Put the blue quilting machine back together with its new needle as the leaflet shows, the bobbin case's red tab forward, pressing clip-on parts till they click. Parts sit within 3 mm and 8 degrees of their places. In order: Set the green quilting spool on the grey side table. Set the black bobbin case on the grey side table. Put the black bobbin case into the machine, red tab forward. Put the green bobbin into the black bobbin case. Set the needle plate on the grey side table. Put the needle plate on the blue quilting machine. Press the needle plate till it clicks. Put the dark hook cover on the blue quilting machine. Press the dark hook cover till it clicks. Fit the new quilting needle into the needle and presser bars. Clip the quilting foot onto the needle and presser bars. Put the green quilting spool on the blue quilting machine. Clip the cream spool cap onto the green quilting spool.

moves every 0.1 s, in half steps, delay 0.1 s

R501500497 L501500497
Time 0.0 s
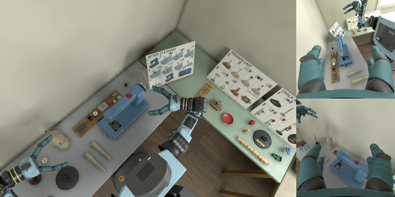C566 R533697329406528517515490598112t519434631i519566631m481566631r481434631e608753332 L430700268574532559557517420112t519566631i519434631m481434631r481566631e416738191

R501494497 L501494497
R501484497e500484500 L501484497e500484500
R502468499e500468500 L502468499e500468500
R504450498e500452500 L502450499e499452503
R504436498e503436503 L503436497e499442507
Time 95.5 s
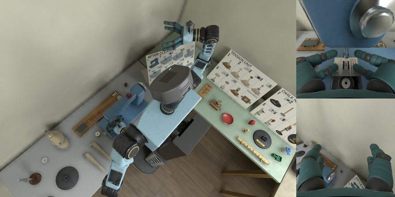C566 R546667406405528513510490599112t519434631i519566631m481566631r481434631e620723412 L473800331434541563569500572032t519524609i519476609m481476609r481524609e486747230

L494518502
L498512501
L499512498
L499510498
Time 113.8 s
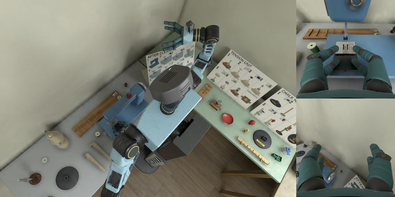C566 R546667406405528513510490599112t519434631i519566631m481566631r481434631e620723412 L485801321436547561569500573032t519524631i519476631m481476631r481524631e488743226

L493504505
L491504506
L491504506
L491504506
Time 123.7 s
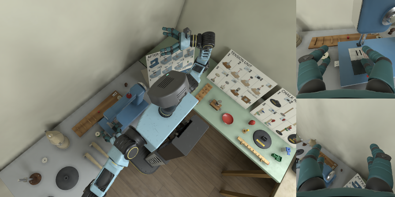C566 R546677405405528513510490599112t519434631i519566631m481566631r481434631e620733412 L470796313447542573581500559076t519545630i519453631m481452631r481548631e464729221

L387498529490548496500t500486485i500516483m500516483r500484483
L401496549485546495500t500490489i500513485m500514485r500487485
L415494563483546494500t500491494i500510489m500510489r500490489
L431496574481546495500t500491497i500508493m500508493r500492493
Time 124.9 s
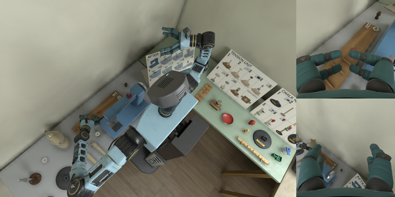C566 R546677405405528513510490599112t519434631i519566631m481566631r481434631e620733412 L440799340510561579599500487010t519513607i519487606m481487606r481513606e454733233

L510520552500550500500t500502503i500497504m500497504r500503504
L516522545506550498500
L517522536509550496500
L518522529512548493500t500501500
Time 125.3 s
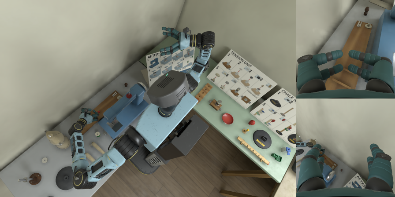C566 R546677406405528513510490599112t519434631i519566631m481566631r481434631e620733412 L441803349532560573592500460012t519514609i519486608m481486609r481514609e454746244

L520520522514548492500
L522518517517546489500
L522516511518544486500
L522514506519542484500
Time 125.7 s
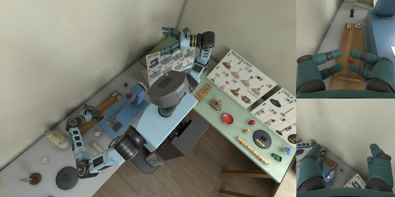C566 R546677406405528513510490599112t519434631i519566631m481566631r481434631e620733412 L444806352551554567580500440013t519515609i519485609m481485609r481515609e454752253

L520512501518540482500
L519510499517536482500
L516506496515530483500
L511504495510522487500
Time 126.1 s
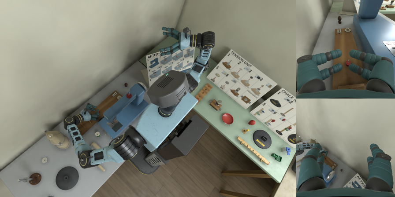C566 R546677406405528513510490599112t519434631i519566631m481566631r481434631e620733412 L448808353570541559564500423014t519515609i519485609m481485609r481515609e454756266

hold
hold
L504500498
hold
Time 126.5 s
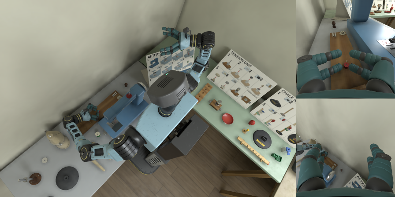C566 R546677406405528513510490599112t519434631i519566631m481566631r481434631e620733412 L449808352577534553557500418014t519515609i519485609m481485609r481515609e454756273

hold
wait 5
L504500500
L508504503
L510506504
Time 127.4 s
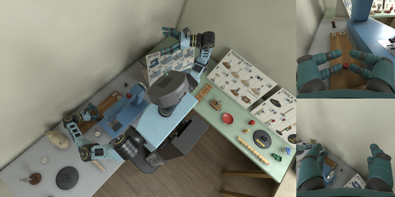C566 R546677406405528513510490599112t519434631i519566631m481566631r481434631e620733412 L450808353577535553557500418014t519515609i519485609m481485609r481515609e455757273

L513506505
L513506505
L513504505
L510504503
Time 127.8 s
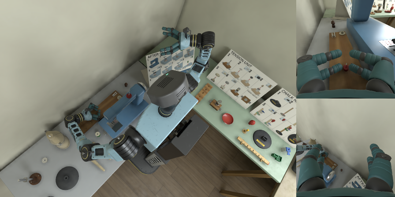C566 R546677406405528513510490599112t519434631i519566631m481566631r481434631e620733412 L451809354577534553557500418014t519515609i519485609m481485609r481515609e455757273

hold
hold
L502498499
hold
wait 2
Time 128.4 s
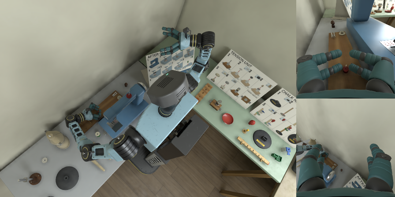C566 R546677406405528513510490599112t519434631i519566631m481566631r481434631e620733412 L452810354577535553557500418014t519515609i519485609m481485609r481515609e456757273

hold
hold
hold
hold
L501500497
L501502497
hold
hold
L501500497
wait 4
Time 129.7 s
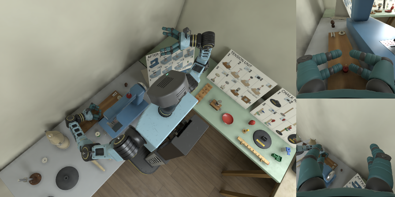C566 R546677406405528513510490599112t519434631i519566631m481566631r481434631e620733412 L452810354577535553557500418014t519515609i519485609m481485609r481515609e456758273

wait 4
Lt500495500i500505500m500505500r500495500
hold
Lt500495500i500505500m500505500r500495500
Lt500495500i500505500m500505500r500495500
Lt500495500i500505500m500505500r500495500
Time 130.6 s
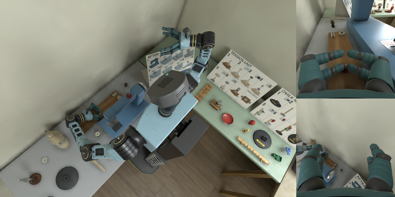C566 R546677406405528513510490599112t519434631i519566631m481566631r481434631e620733412 L452810354577535553557500418004t519510609i519490609m481490609r481510609e456758273

Lt500495500i500505500m500505500r500495500
Lt500499499i500502498m500502498r500498498
Lt500498498i500504496m500505496r500495496
Lt500500499i500501498m500502498r500499498
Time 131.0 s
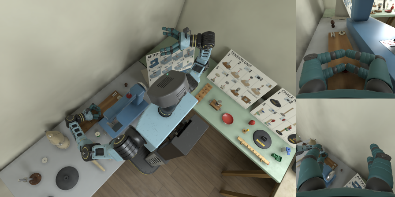C566 R546677406405528513510490599112t519434631i519566631m481566631r481434631e620733412 L452810354577535553557500418000t519506609i519493609m481493610r481507610e456758273

Lm500501498
hold
hold
hold
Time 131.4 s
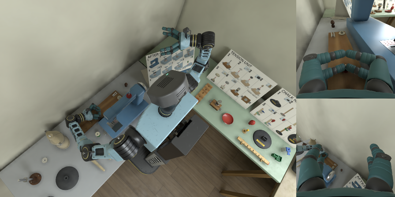C566 R546677406405528513510490599112t519434631i519566631m481566631r481434631e620733412 L453810354577534553557500418000t519506609i519493609m481493608r481507609e456758273

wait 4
L501494497
L501490497
L501488497
L501488497
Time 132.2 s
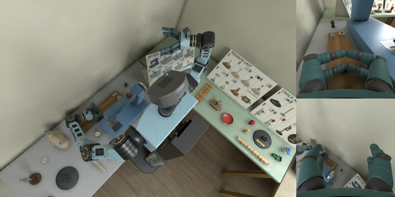C566 R546677406405528513510490599112t519434631i519566631m481566631r481434631e620733412 L453809354577535553557500418000t519506609i519493609m481493608r481507609e456757272

hold
hold
hold
hold
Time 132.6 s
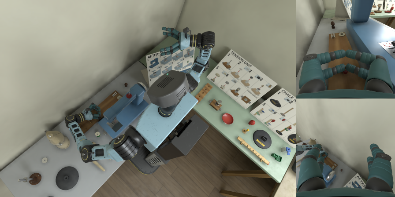C566 R546677406405528513510490599112t519434631i519566631m481566631r481434631e620733412 L453808354577535553557500418000t519506609i519493609m481493608r481507609e455757272

hold
hold
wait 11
Lt500515512i500507502
Li500496506
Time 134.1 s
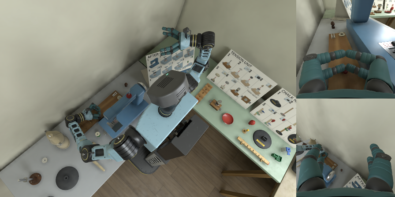C566 R546677406405528513510490599112t519434631i519566631m481566631r481434631e620733412 L453808354577535553557500418000t519509611i519493609m481493608r481507609e455757272

Lt500515511i500492506
Lt500514508i500489507
Lt500513507i500491506
Lt500512506i500494505
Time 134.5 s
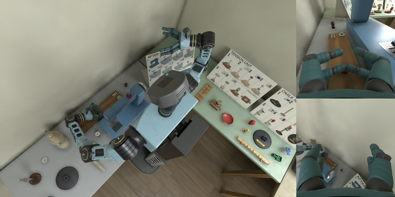C566 R546677406405528513510490599112t519434631i519566631m481566631r481434631e620733412 L453808354577535553557500418027t519529625i519486617m481493608r481507609e455757272

Lt500512506i500494505
Lt500511504i500495504
hold
hold
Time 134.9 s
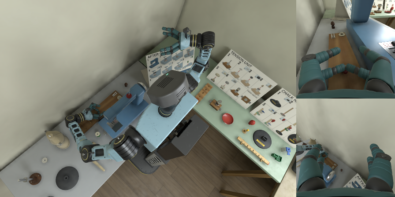C566 R546677406405528513510490599112t519434631i519566631m481566631r481434631e620733412 L453808354577535553557500418046t519542631i519480622m481493608r481507609e455757272

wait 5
L499496498
R503490497e500492500 L499488498e495486504
R503474497e500476500 L500474500e495470504
R501456497e500456500 L502456499e497454503
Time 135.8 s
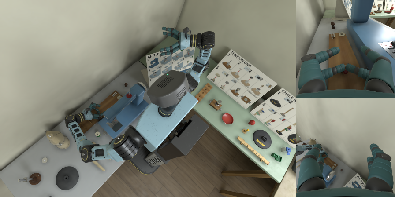C566 R546677406405528513510490599112t519434631i519566631m481566631r481434631e620733412 L452808354577535553557500418047t519543631i519479622m481493608r481507609e455757272

R501444497e500444500 L502444499e499446503
R501444497e500444500 L501442497e500442504
R501454497e499456498 L501454497e500452506
R501472497 L501472497
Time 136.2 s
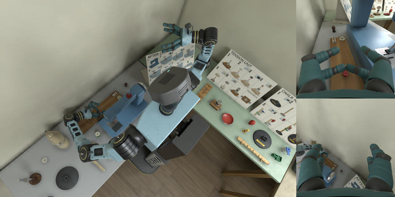C566 R546669406405528513510490599112t519434631i519566631m481566631r481434631e620725412 L452800354577535553557500418047t519543631i519479622m481493608r481507609e455749272

hold
hold
hold
hold
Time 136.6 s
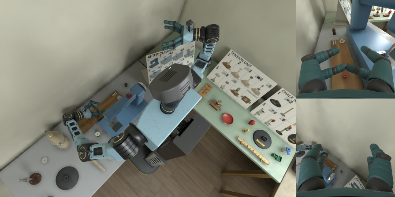C566 R546666406405528513510490599112t519434631i519566631m481566631r481434631e620722412 L452797354577535553557500418047t519543631i519479622m481493608r481507609e455745272

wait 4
L500500494497498503500
L497500488495494509500
L494502479490488513500
L491504473487484516500
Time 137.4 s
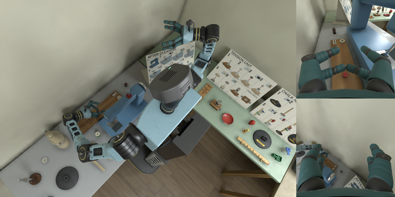C566 R546666406405528513510490599112t519434631i519566631m481566631r481434631e620722412 L452797353576537554558500419048t519543631i519479622m481493608r481507609e455745268

L491504467486482519500
L490504465484480519500
L492504460484478519500
L493504457483476518500
